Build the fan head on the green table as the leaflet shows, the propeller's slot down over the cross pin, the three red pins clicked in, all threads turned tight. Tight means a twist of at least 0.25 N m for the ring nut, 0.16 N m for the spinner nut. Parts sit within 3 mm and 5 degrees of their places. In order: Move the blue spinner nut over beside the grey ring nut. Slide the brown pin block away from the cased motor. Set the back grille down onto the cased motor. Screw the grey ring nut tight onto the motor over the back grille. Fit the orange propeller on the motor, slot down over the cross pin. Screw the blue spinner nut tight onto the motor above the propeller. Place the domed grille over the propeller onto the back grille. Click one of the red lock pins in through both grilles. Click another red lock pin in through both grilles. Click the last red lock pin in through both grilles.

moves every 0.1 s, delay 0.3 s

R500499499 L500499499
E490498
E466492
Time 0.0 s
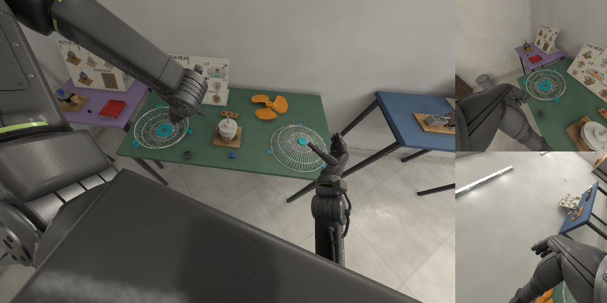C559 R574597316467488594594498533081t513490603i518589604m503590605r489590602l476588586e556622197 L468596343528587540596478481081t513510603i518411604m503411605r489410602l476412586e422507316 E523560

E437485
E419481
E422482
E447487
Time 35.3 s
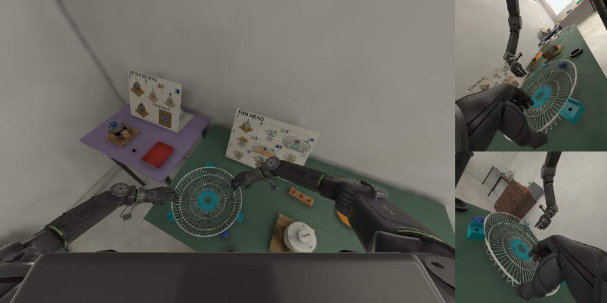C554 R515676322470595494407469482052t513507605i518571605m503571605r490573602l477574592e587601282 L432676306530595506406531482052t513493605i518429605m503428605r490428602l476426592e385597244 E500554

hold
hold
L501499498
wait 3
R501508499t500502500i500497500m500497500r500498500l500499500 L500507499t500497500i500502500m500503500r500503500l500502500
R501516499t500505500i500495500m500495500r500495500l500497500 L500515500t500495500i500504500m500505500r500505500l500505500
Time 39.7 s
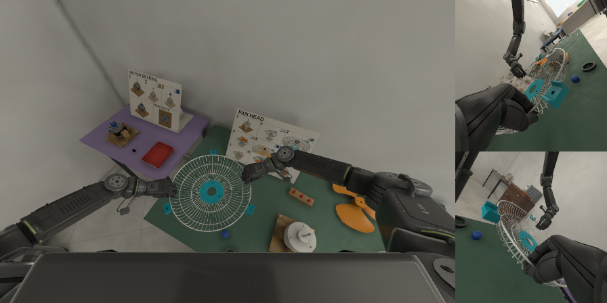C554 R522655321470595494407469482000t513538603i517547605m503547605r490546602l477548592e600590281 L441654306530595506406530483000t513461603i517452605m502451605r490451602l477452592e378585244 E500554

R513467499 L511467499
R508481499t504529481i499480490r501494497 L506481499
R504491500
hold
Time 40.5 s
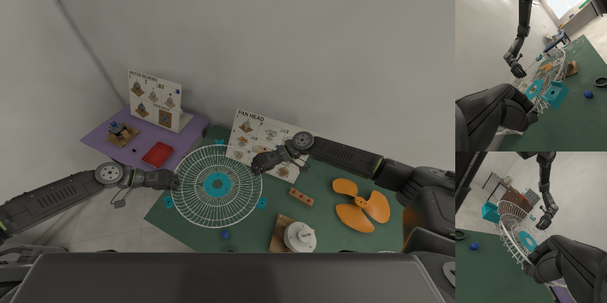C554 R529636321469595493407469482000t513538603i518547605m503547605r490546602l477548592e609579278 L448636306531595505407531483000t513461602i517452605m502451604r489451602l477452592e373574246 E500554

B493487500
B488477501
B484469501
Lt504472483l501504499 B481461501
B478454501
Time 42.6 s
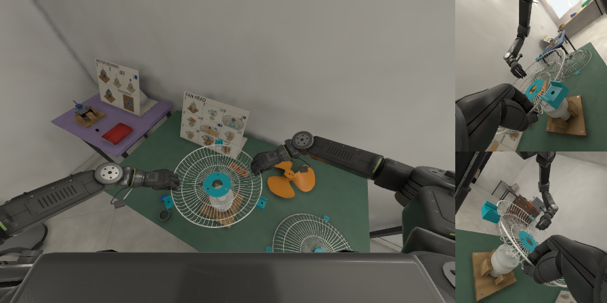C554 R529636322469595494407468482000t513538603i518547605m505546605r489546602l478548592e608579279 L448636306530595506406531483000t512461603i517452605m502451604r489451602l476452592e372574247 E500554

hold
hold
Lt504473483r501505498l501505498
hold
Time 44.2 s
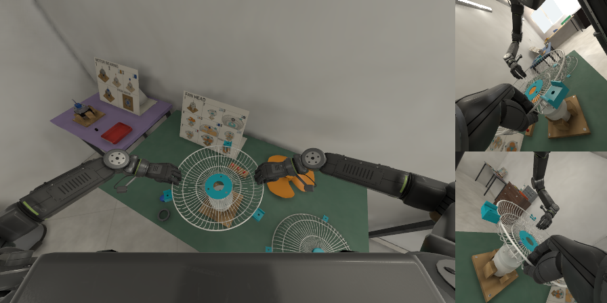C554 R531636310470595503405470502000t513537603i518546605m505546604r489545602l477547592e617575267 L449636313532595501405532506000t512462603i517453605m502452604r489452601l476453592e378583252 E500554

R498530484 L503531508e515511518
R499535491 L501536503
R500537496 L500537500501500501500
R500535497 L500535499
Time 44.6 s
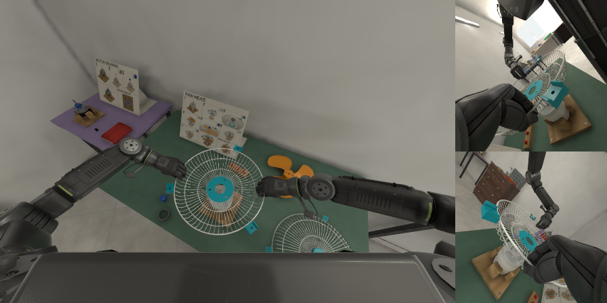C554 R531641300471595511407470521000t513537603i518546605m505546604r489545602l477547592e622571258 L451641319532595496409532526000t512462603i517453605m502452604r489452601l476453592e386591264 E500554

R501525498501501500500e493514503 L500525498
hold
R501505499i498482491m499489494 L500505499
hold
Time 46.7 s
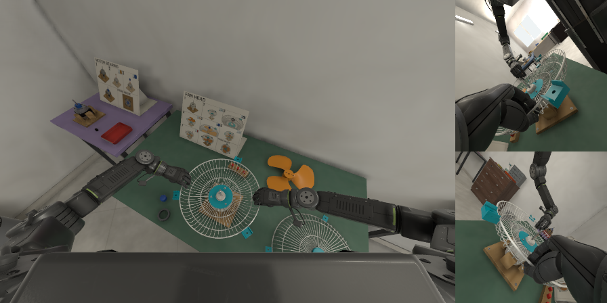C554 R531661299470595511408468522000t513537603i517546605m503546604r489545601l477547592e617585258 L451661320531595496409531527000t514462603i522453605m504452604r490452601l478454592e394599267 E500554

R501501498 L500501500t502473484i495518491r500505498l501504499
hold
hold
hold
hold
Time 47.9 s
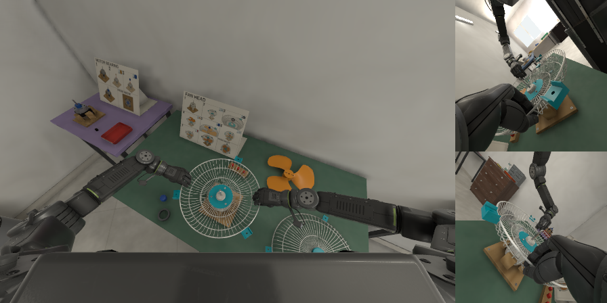C554 R531661299470595511408468523000t513535604i518547606m503547604r489546602l477548592e617585258 L451661320531595496409531527000t513464603i516452605m504451605r489451602l477453592e394599267 E500554

R500498499t500484501i500516499m500515500r500514500l500513500 L500498499t500518501i501484499m500484500r501487500l500483499
R500488499501500500500t500480501i500518500m500518501r500518500l500517500 L500488499500500500500t500522501i502481500m500482500r501484500l500484500
R500477499502500500500t500484501m501513501l500512500 L500476499499500500500t500517500i502489500m499488500l500487499
R500469499502501499500r500508500l500508500 L499467498499500501500t500510500m499496500l500494500
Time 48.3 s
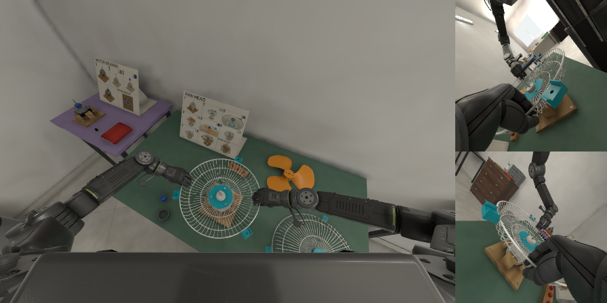C554 R531661299470595510408469524006t513532604i517551605m503551604r489550602l477552592e617585258 L451661320531595497409531527007t512467603i515448605m504447605r489447602l477448592e394599266 E500554

R501467498502501499500t500495500l500504500 L494464496500497503500l500497500
R506474497503501496500 L481469488503490508500l500499500
R511482495505501492500 L467476479507481513500e458456463
R515488494506502489500 L455482471510475516500e453440453
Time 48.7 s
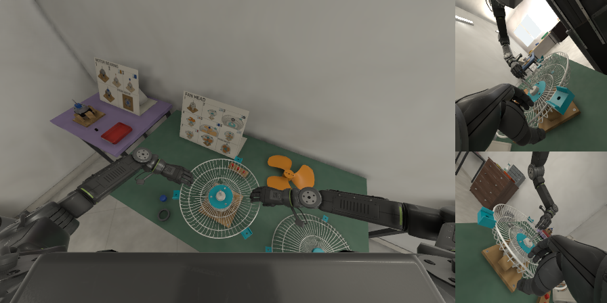C554 R531656299470595511408469523044t513512605i517568605m503568605r489568602l477568592e618580258 L451655320531595497409530527045t512488604i517431605m503430605r490432602l477430592e391597266 E500554

R519492494507503487500 L450486468511471516500
R532498495509503484500 L450494466511469514500
R545506496509504482500 L453504467510467512500
R553517498507503484500 L461520470506466507500
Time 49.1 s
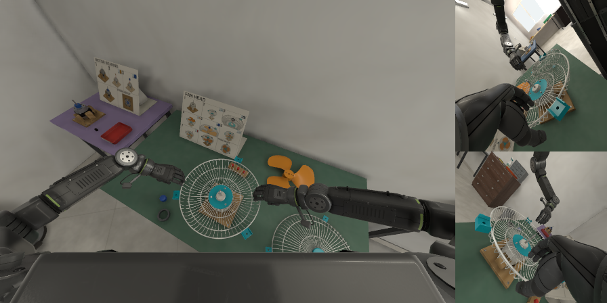C554 R534649297477596515406474523046t512510605i517569605m504569605r489569602l477571592e621574256 L442647315518598507402518512046t512490604i517431605m503431605r490431602l477429592e379585256 E500554

R555525500504503487500 L469536473502465503500
R548528501502502491500 L479550477497467498500
R540526501501501493500 L489559481493470495500
R526517501 L497564484490473494500
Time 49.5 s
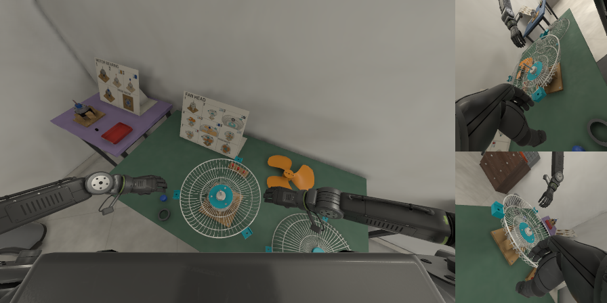C554 R547650297495597524404489525046t513510605i517569605m504569605r489569602l477571592e625570249 L426648307499598520403504477046t512490604i517431605m503431605r490431602l477429592e370563245 E500554

L501566486489475494500
L502561489489477495500
L501553490490480496500
L501536493493486498500
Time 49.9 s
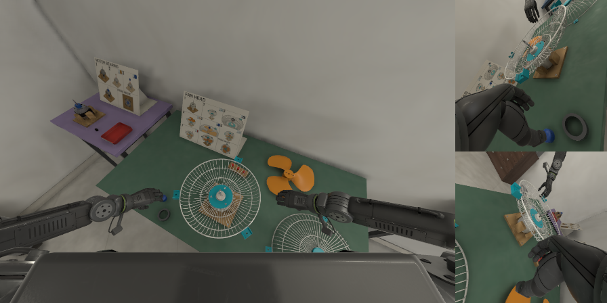C554 R560659297503597526404496526046t513510605i517569605m504569605r489569602l477571592e625568247 L421666300496599513416504445046t512490604i517431605m503431605r490431602l477429592e371569242 E500554

L500520496
hold
R500500499
hold
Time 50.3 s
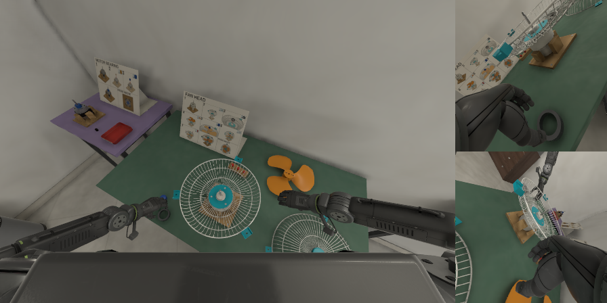C554 R562659297504596526404497526046t513510605i517569605m504569605r489569602l477571592e625567247 L421683297500600501431501428046t512490604i517431605m503431605r490431602l477429592e377585238 E500554

hold
hold
hold
Lt500501500i500499500
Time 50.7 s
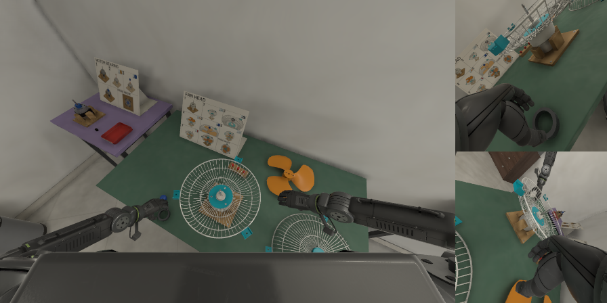C554 R562659297504596526404497526046t513510605i517569605m504569605r489569602l477571592e625567247 L421685296500600500433500426046t512490604i517431605m503431605r490431602l477429592e378587237 E500554

Lt500505501i501494501m500497501r500505499l500501500
Lt500512501i502487501m501490501r500521491l502515499
Lt500517499i502485500m502483501r501531474l505533487
Lt500516498i502486498m502483499r502529462l506536468
Lr502515464l503522463
Ll501507474
Lm500498500l500500487
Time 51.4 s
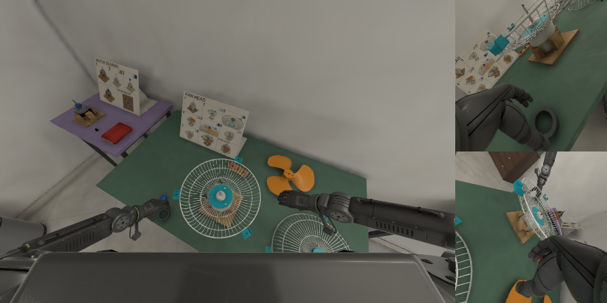C554 R562659297504596526404497526046t513510605i517569605m504569605r489569602l477571592e625567247 L421685296500600500433500426073t512503605i519417606m504419606r490458585l480454586e378587237 E500554

hold
L500504500t500495501i500508501m500506500r500500499l500499496
L500512500m500505500l500499498
L501519500t500493501i500507501m500505500
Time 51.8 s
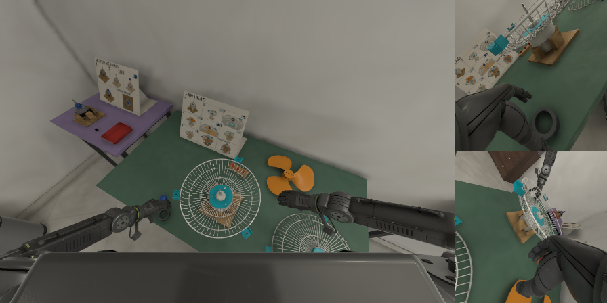C554 R562659297504596526404497526046t513510605i517569605m504569605r489569602l477571592e625567247 L421685296500600500433500426081t512511603i520411604m505411605r492466556l482468553e378587237 E500554

L501524500500500499500t500493500i500505500m500505500
L500521500t500494500i500505500m500505500
L498513500500500500500t500495500m500505500
Lt500494500i500505500m500505500
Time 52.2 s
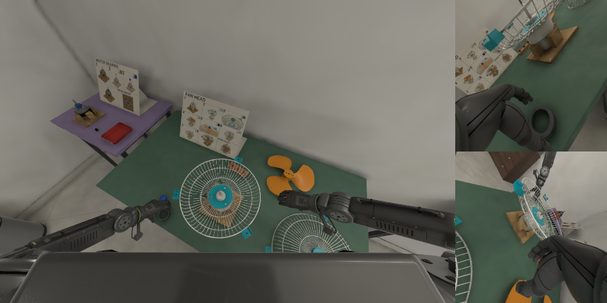C554 R562659297504596526404497526046t513510605i517569605m504569605r489569602l477571592e625567248 L422689296500600500433500426074t512504604i520419605m505416605r492466556l482467550e379589239 E500554

L499502499t500494500i500505500m500505500
Lt500494500i500505500m500505500
Lt500495500i500505500m500505500
Lt500495500i500505500m500505500
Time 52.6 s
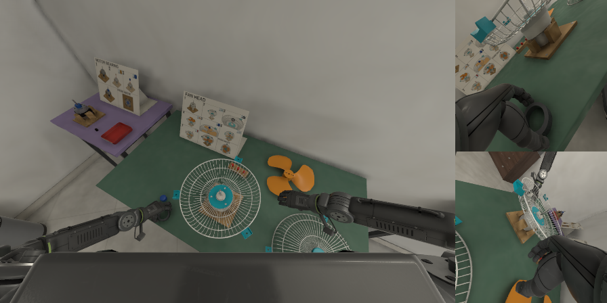C554 R562659297504597526404497526046t513510605i517569605m504569605r489569602l477571592e625567247 L422693296500600500433500426061t512497604i520425605m505422605r492466556l482467550e380590243 E500554

Lt501500500i499500500m500505500
Li500499500m500505500
Lt501490500i500504500m500503500r500500499
Lt500479498i500509499m500506499r500500497l500500498
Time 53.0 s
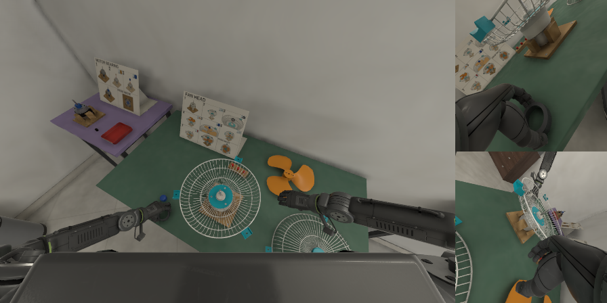C554 R562659297504597526404497526046t513510605i517569605m504569605r489569602l477571592e625567247 L421694296500600500433500426053t512494604i520429605m505428605r492466556l482467550e380590244 E500554

Lt501472496i499513499m500510498l501500498
Lm500511498
Li499514498m500513497r500500498l501500498
Lr500500498
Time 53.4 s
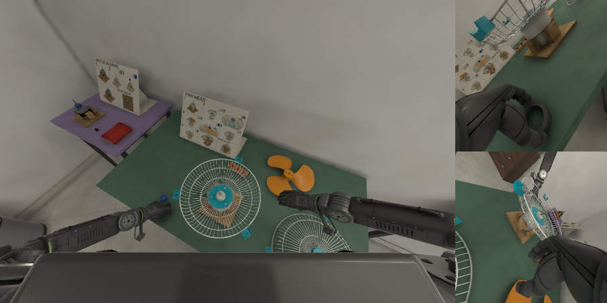C554 R562659297504596526404497526046t513510605i517569605m504569605r489569602l477571592e625567247 L421694296500600500433500426050t513492604i520429605m505429605r492466554l482467549e380590244 E500554

Lr500500498l500500498
hold
Lt501474495i498513499m500512498r500500498l500500498
L500495499e499499495
L500487499e496496489
L500479499r500499498l500499498
L500474499
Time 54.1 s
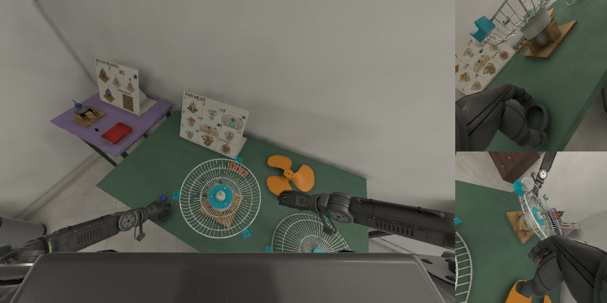C554 R562659297504596526404497526046t513510605i517569605m504569605r489569602l477571592e625567247 L421694296500600500433500426050t512492605i520430605m505429605r492467550l482467545e380590244 E500554

L500477500
hold
L500493500t502475495r499499499l500499500
hold
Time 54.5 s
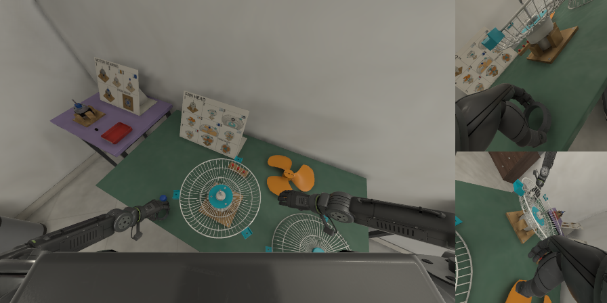C554 R562659297504596526404497526046t513510605i517569605m504569605r489569602l477571592e625567247 L421687296500600500433500426050t512491604i520430605m505429605r492466548l482466543e379588240 E500554

hold
hold
L508483503501495499500
L513466508502490499500
L513449514503486498500
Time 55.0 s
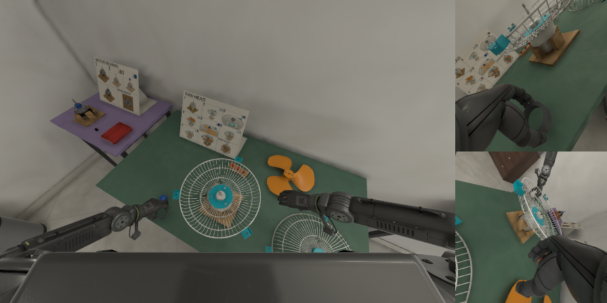C554 R562659297504597526404497526046t513510605i517569605m504569605r489569602l477571592e625567247 L421685297500600500433500426050t512491604i520430605m505429605r491465547l482465543e378586238 E500554

L509439520505485498500
L503436527507487496500
L499436532509491495500e493483493
L499440538509495492500e490479508
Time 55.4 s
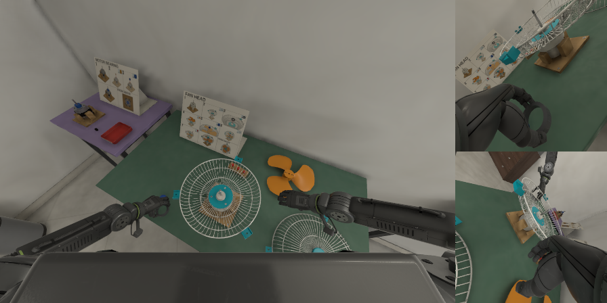C554 R562659297504597526404497526046t513510605i517569605m504569605r489569602l477571592e625567247 L425676299502600501439502421050t512491604i520430605m505429605r491465547l482465543e378586232 E500554

L506445541509498490500e490482519
L523455539507500489500e498500521
L541466532503501490500e510524518
L557478520499500492500e524547512
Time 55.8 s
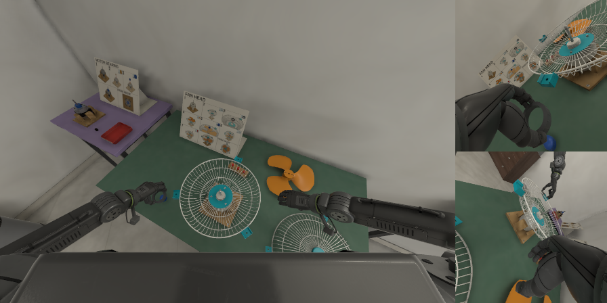C554 R562659297504596526404497526046t513510605i517569605m504569605r489569602l477571592e625567248 L425657309506599510449511415050t512491604i520430605m505429605r491465547l482465543e376582228 E500554

L567486510497498494500e536560510
L572491501495496497500
L573494496494494500500
L573495491493493502500
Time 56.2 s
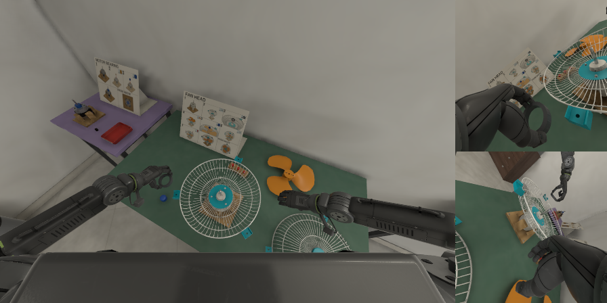C554 R562659297504596526404497526046t513510605i517569605m504569605r489569602l477571592e625567247 L436645320517598514451520415050t512491604i520430605m505429605r491465547l482465543e378587234 E500554

L573496488493491504500
L573496484493490507500
L571496482494490509500
L562499481496490510500
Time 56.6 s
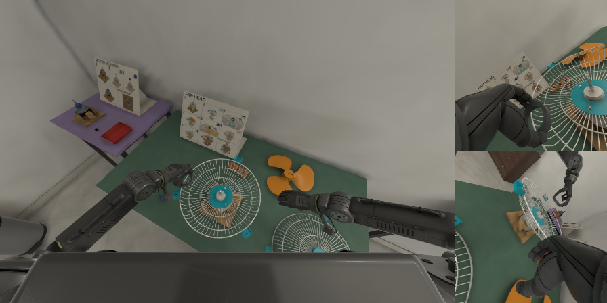C554 R562659297504596526404497526046t513510605i517569605m504569605r489569602l477571592e625567247 L459643319518598508456515412050t512491604i520430605m505429605r491465547l482465543e393607237 E500554

L553503483498492510500e589529484
L540511485498493509500e599521460
L525524488498495506500e577511457
L511537492e541502467
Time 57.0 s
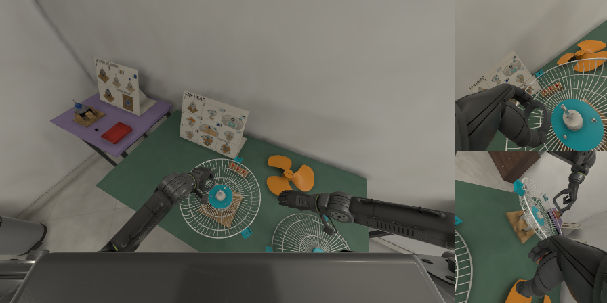C554 R562659297504596526404497526046t513510605i517569605m504569605r489569602l477571592e625567247 L481643313509600502465505407050t512491604i520430605m505429605r491465547l482465543e416621241 E500554

L502545496e507499484
L498543498500500501500e488499497
L497530499e486499502
L498516499e491499502
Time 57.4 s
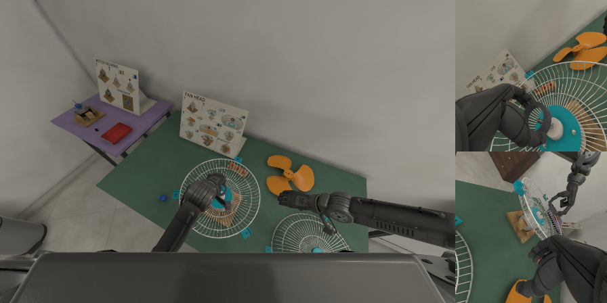C554 R561659297504596526404497526046t513510605i517569605m504569605r489569602l477571592e624567248 L491649310501600500471501404050t512491604i520430605m505429605r491465547l482465543e440627230 E500554

Le496500501
hold
hold
hold
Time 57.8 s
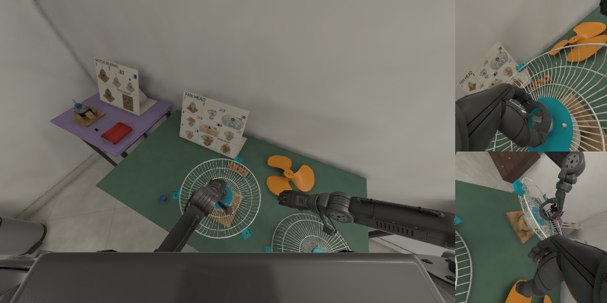C554 R562659297504597526404497526046t513510605i517569605m504569605r489569602l477571592e625567247 L491660310500600500471500404050t512491604i520430605m505429605r491465547l482465543e438626229 E500554

hold
hold
hold
L498499499
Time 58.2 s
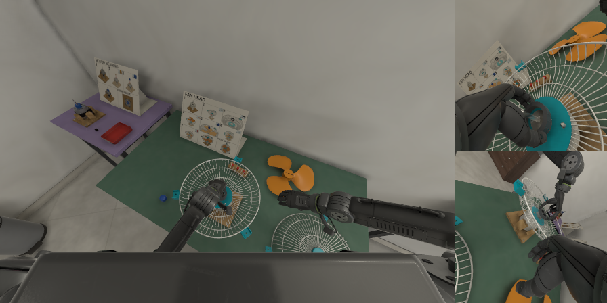C554 R561659297504596526404497526046t513510605i517569605m504569605r489569602l477571592e625567247 L491660310500600500471500404050t512491604i520430605m505429605r491465547l482465543e437626229 E500554

hold
Lt503475496r500499499
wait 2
Le493499506
Le473497523
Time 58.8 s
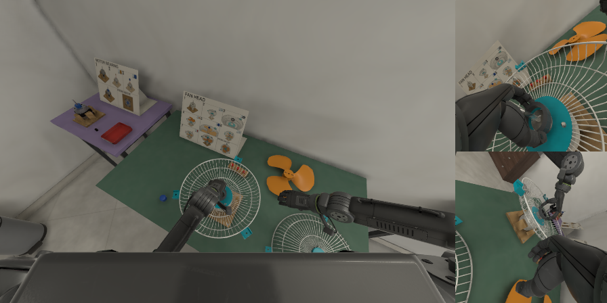C554 R561659297504596526404497526046t513510605i517569605m504569605r489569602l477571592e625567247 L491660310500600500471500404050t512492604i520430605m505429605r491465547l482465543e437626229 E500554

Le454493543
L499500499e445486558
Le446479566
Le452473569
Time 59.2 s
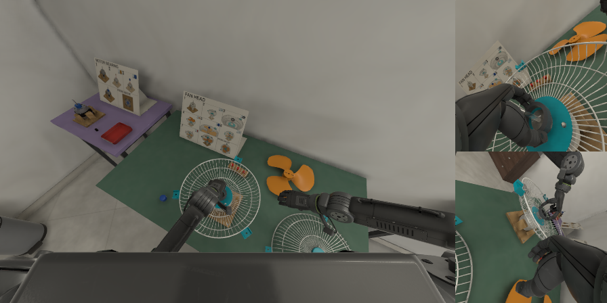C554 R561659297504596526404497526046t513510605i517569605m504569605r489569602l477571592e625567248 L491660310500600501471501404050t513492604i520430605m505429605r491464547l482465543e434626231 E500554

Le460468570
Lt501474495e468463569
Le476459568
Le484456566
